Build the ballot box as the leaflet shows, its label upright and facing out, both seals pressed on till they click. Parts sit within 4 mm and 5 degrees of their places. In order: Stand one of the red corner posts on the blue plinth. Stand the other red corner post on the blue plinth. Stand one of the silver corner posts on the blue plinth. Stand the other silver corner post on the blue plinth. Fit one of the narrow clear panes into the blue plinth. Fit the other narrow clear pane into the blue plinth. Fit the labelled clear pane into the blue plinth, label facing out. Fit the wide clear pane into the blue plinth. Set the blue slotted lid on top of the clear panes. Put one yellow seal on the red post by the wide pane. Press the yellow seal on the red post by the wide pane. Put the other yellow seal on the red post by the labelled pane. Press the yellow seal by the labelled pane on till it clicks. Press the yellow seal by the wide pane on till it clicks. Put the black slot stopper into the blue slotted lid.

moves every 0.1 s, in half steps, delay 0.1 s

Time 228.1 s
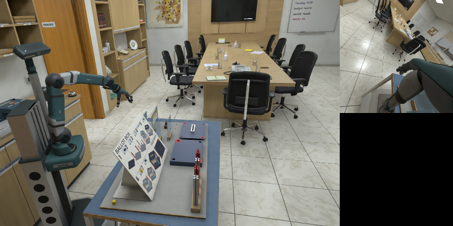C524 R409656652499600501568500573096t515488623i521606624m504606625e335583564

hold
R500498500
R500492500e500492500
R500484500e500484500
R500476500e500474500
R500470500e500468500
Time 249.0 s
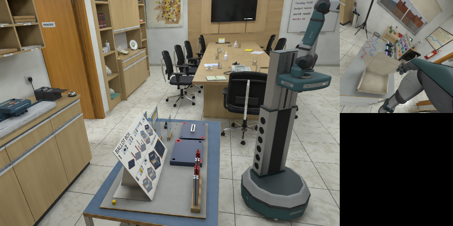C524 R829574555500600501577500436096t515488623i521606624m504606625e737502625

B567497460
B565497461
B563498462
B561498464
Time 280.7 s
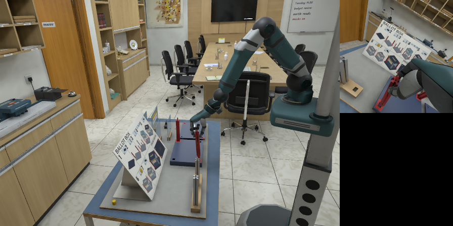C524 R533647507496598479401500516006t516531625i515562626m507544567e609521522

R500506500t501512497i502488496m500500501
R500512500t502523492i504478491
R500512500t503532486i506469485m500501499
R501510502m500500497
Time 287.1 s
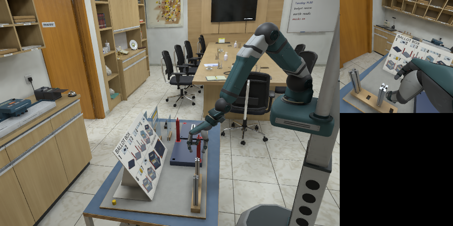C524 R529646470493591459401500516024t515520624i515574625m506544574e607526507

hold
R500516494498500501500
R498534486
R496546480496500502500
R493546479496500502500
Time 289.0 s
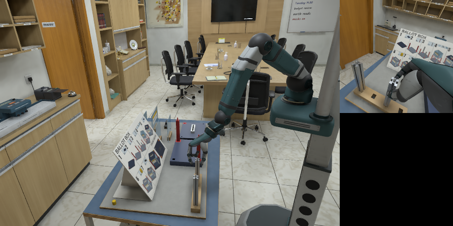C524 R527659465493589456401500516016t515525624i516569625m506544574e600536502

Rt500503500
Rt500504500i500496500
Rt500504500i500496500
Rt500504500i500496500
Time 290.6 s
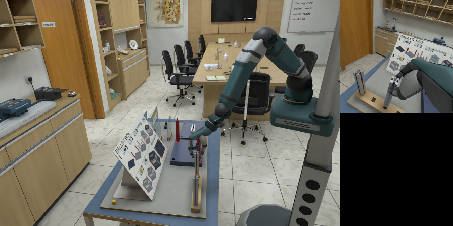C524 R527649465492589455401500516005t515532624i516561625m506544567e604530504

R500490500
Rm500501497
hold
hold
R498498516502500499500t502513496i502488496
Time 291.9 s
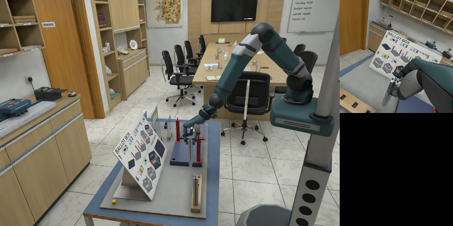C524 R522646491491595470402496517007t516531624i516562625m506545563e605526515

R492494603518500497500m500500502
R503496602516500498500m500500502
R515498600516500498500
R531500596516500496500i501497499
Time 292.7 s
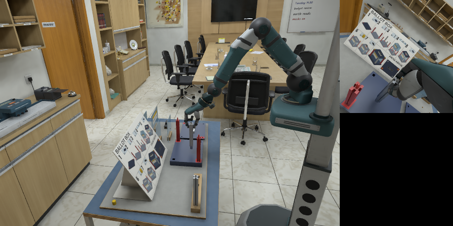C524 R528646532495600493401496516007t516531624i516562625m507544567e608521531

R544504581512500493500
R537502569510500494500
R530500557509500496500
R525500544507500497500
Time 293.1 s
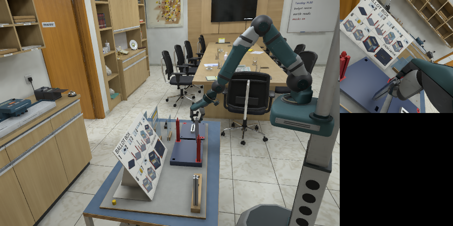C524 R537647549499600502401499516007t516531624i516562625m507544567e612519538

R517500532506500498500
R509500518
hold
hold
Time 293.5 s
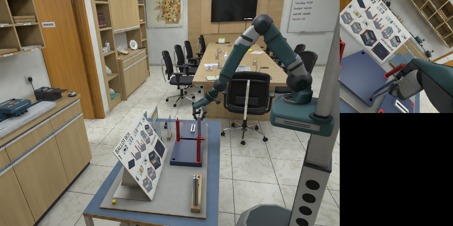C524 R541647555501600506401500516007t516531624i516562625m507544567e614518540

hold
R500506500t501510498i501490497m500500501
R500512500t502520493i503480492
R500514500t503530487i505470486m500500498
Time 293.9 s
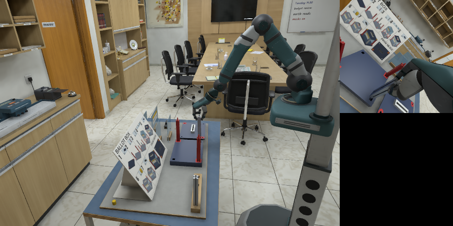C524 R541647555501600506401500516006t516531624i516562625m507544568e613519540

R500512500m500500497
hold
Rt504528488m500501497
hold
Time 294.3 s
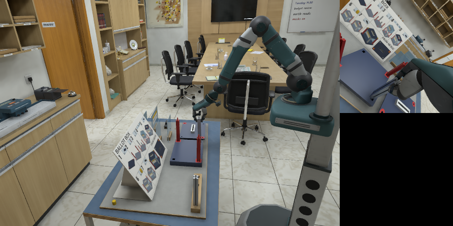C524 R541650555501600506401500516004t516533623i516561625m507544565e611520541

hold
hold
R505502511500502500500
R506504519500506500500
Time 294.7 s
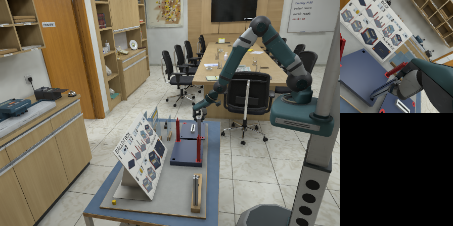C524 R541650555501600506401500516005t516533624i516561625m507545563e611520541

R504504516
hold
hold
hold
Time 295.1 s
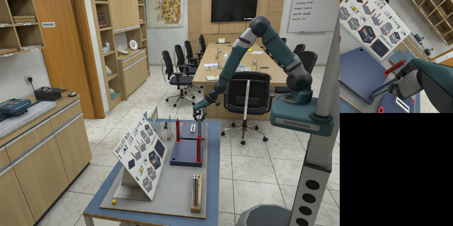C524 R542651558501600506402500519005t516533624i516561625m507545563e611521542

hold
R502498499
R504500498
R502504499
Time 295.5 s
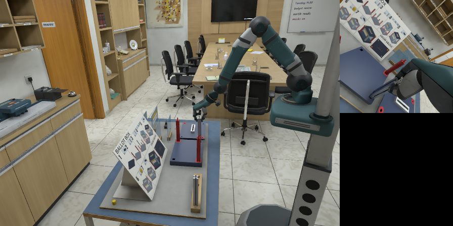C524 R542650558501600506402500519005t516533624i516561625m507545563e611520542

R500508500
R500510500
R500510500
hold
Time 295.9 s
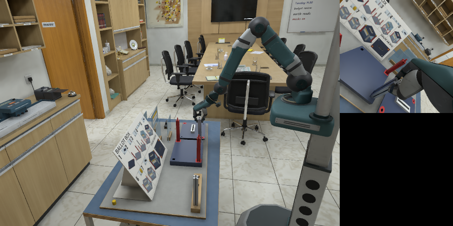C524 R542652558501600506402500519005t516533624i516561625m507545563e610521542

hold
hold
R505502507
R508508514502500499500
R507514512
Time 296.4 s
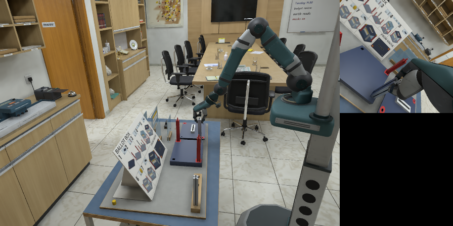C524 R542653558501600506402500519005t516533624i516561625m507545563e610522543

R503516507502500499500
R502516504
R501514502
R501508502
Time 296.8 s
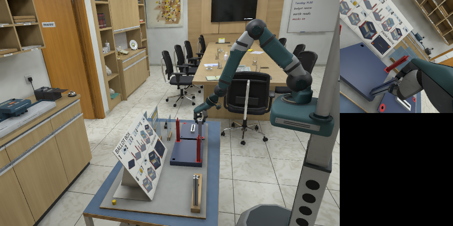C524 R543656560501600507402500519005t516533624i516561625m507545563e608524544

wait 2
R501506502t502522492i503478491
Rt501508498i501492498
Rt500499500i500501500
Rt501497500i501503500
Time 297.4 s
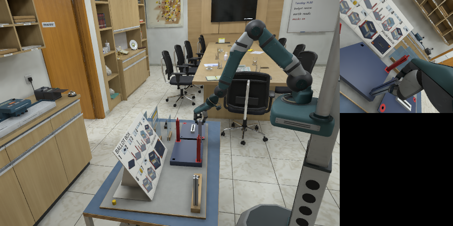C524 R543657560501600507402500519005t515532624i516561625m507545563e607524544

Rt501496500i501505500
Rt500487500i500513500m500498503
Rt499489500i499511500m500498507
Rt499493500i499506500m500498508
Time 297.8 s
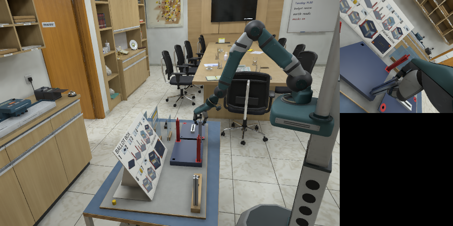C524 R543658560501600507402500519015t516526624i517568625m507544564e607525544

Rm500500506
Rm500501504
R500494500
R500474500m500501502
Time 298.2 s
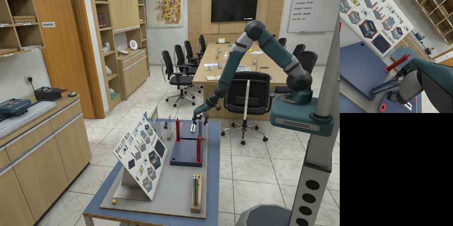C524 R543658560501600507402500519024t515519624i516574625m507543572e607525544

R501452497
R500432494
R498426484498500501500
R486450450493500503500
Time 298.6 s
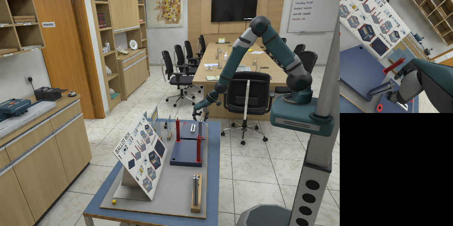C524 R543648560501600507402500519025t515519624i516574625m507544574e613519542

R477482417486500508500
R472500399484500509500
R473502392484500509500
R477502391482498508500
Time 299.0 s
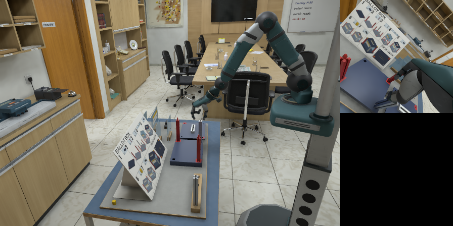C524 R539642545497600499402497519025t515519624i516574625m507544574e616516536

R479502390482498508500
R478502388481498506500
R478502388481498506500
R480502389481498506500
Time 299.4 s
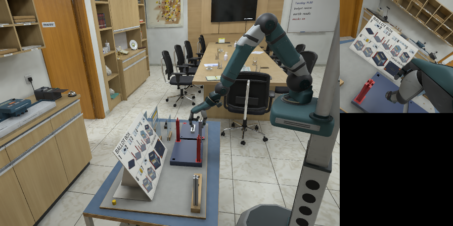C524 R534642522492599486402494518025t515519624i516574625m507544574e613517528

R485500389480498504500
R487500389480498504500
R487500389479498502500
R487500389479498502500
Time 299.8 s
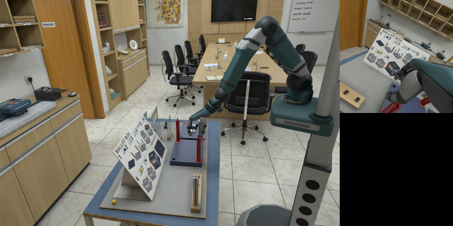C524 R530643498489596473402494518025t515519624i516574625m507544574e610520519

R487500391479498502500
R489498390481498501500
R491500389480498499500
R491500389480498499500
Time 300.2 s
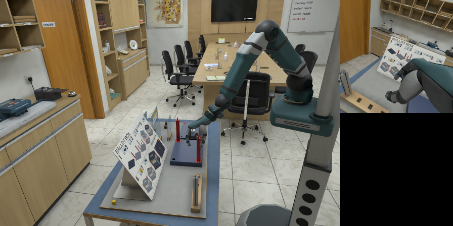C524 R527642475489591459402496517025t515519624i516574625m507544574e608524510

R492500391480498499500
R492504397482498499500
R494512412485498500500
R497522441489500500500
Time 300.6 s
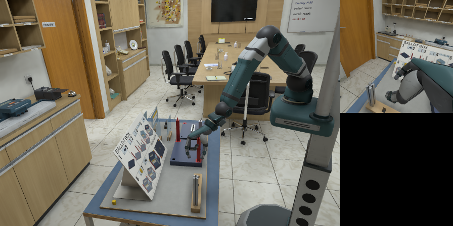C524 R525643451490584447401499516025t515519624i516574625m507544574e606529500

R499528470494500500500
R501520491
hold
R502500499
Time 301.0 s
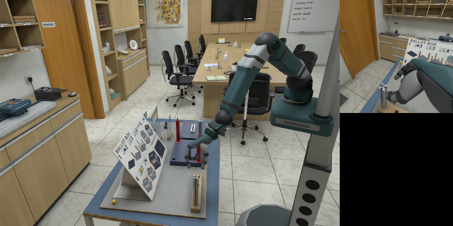C524 R524647443491582443401500516025t515519624i516574625m507544574e604535496

hold
hold
hold
R497514493498500501500
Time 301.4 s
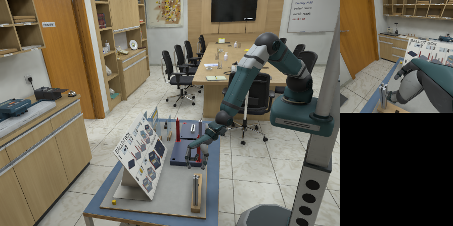C524 R524647443491582443401500516025t515519624i516574625m507544574e604535495

R495530483496500500500
R494540474494500500500
R493542473494500502500
R496536476494500502500
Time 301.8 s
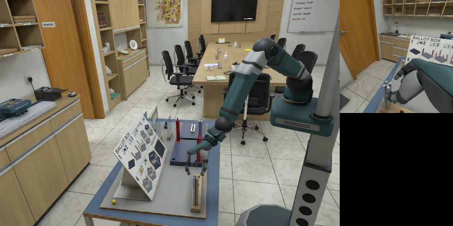C524 R523654439490580441401500516025t515519624i516574625m507544574e601540493

R497526482
R498514490497500499500
hold
hold
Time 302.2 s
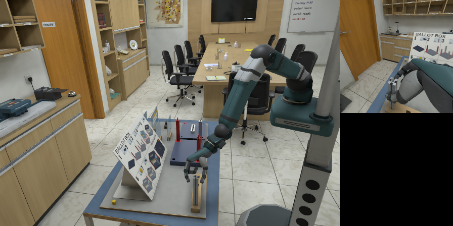C524 R523659435490578439401500516025t515519624i516574625m507544574e599546490

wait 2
Rt500504500i500496500
hold
Rt500504500
Rt500503500i500496500
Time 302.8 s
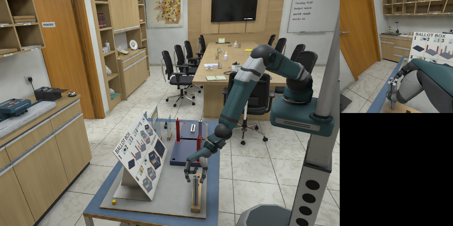C524 R523658435490578439401500516020t515522624i516571625m507544574e599546490

Rt499503500
Rt499503500i499496500
Rt500503500i500496500
Rt500504500i500496500
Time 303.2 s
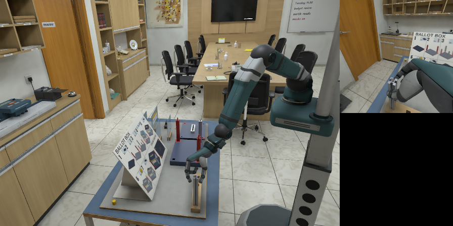C524 R523658435490578439401500516015t515525624i515567625m507544574e599546490

Rt500504500i500496500
Rt500498500i500496500
Rt500497500i500496500
Ri500496500
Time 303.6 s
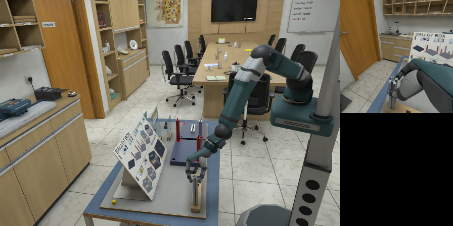C524 R523658435490578439401500516010t515528624i515562625m507544574e599546490

Ri500496500
Ri500495500
Ri500495500
Rt501507499i501495498m500500499
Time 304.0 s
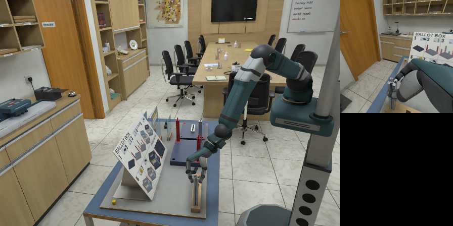C524 R523658435490578439401500516011t515525624i516558626m507544574e599546490

Rt501515497i502489496m500500497
Rt502521495i503485493
R500498500t502519495i503484493m500500497
R501484502t502519495i503482493m500500497
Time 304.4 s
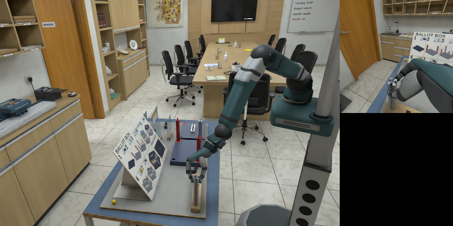C524 R523659435490578439401500516008t515528624i516557625m507544572e599546490

R500468500m500500497
R501458502m500500497
R500452500
R500460500m500500497
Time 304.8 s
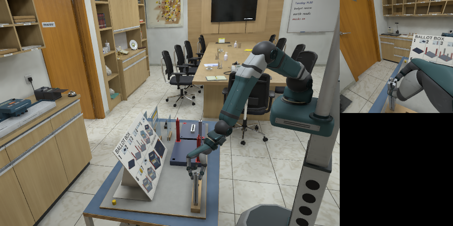C524 R523653435490578439401500516007t515528624i516557626m507544568e601542491

R500472500500500500500
R500484500m500500497
hold
Rm500501498
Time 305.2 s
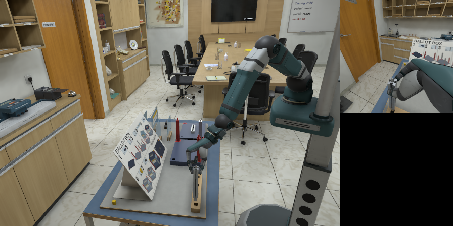C524 R523647435490578439401500516007t515528624i516557626m507544565e603538492

hold
R500498504t502516495i503484493m500501499
R494498518503500501500t502513496i502487495
R486500534507500501500t501510497i501490496
R478500557512502502500t501509498i500491497
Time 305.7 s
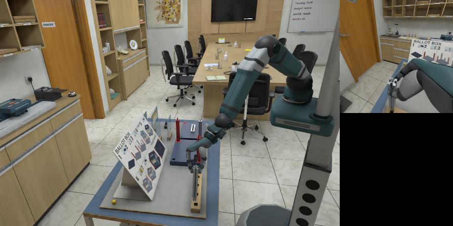C524 R522647437490579439401500517008t515528624i517557625m507545563e603537493

R471500577515502500500t501508499i501493498
R466498590519502499500t501507499m500499500
R464500597521502498500t501506499i501494498m500499501
R466500601522502500500m500499502
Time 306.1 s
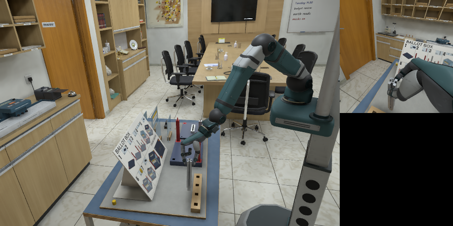C524 R516647452489585448402498518009t515528625i516558626m507545563e601536499

R466498602519502499500t501505499i501494498
R466496602519502499500m500500502
R469498604520500496500i501495499
R471498603520500496500m499500502
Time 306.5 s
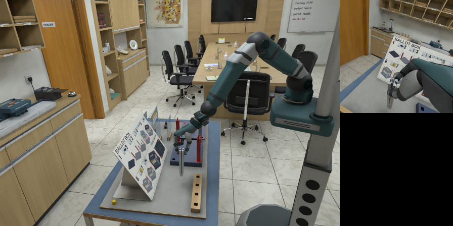C524 R509647473489591461402496518009t515527625i516558626m507544565e598535508

R471496603519500494500
R473496602517500495500
R475496597517500493500t501504499
R479496585515498494500m500500501
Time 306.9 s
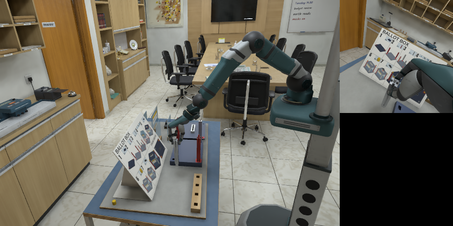C524 R503647495493596474402497517009t515527625i516558626m506544567e596535517

R482496568511498495500
R488498550507500497500
R492498538506500498500
R496498521
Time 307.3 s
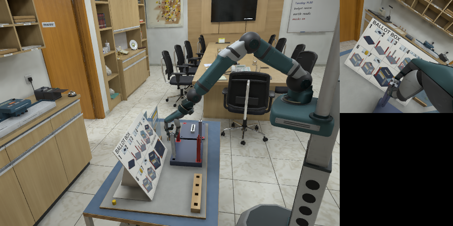C524 R499647509497598482401500516009t515527625i516558626m506544568e595536523

hold
hold
hold
R501504502t501512497i502488496
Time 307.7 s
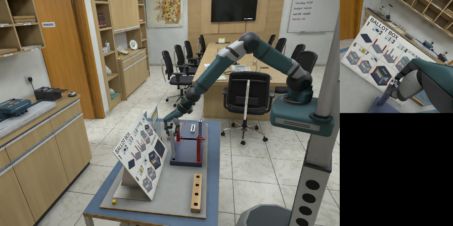C524 R499647512497599483401500516009t515527625i516558626m506544568e595536524

R501510502t502523493i504478490
R500514500t504533487i506469483m500500498
R500512500m500500497
R500506500t503534486i506470484
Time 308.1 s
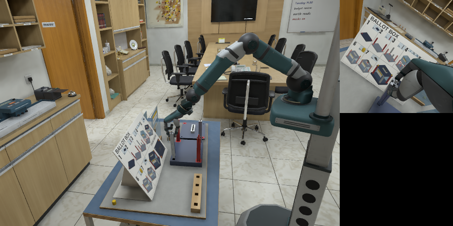C524 R499649512497599483401500516007t515528624i516556625m506544567e594537524

Rm500500497
Rt504533487
hold
hold
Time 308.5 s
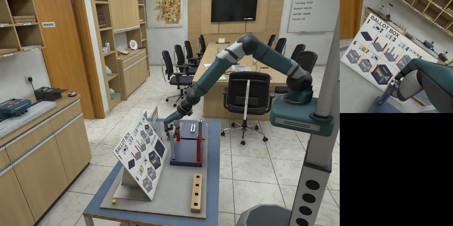C524 R499650512497599483401500516007t515529624i516556625m506545564e593538524

R500500504498504501500
R501502508496506500500
R502504510496508500500
R500502511496508502500
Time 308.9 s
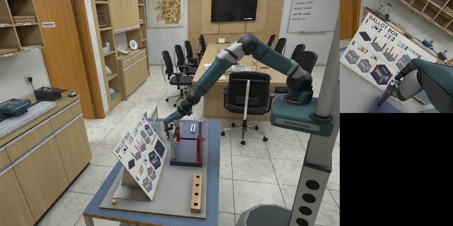C524 R499650513497598482402500519007t515528624i516556625m506545563e593538524

hold
R501500502498502501500
hold
R500498500500500500500
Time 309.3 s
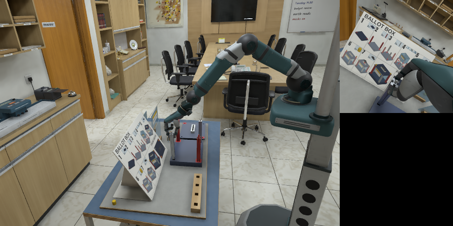C524 R499650514495598480402500522007t515528624i516556625m506545563e593538525

R500498500
hold
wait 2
R503500501
R503504501
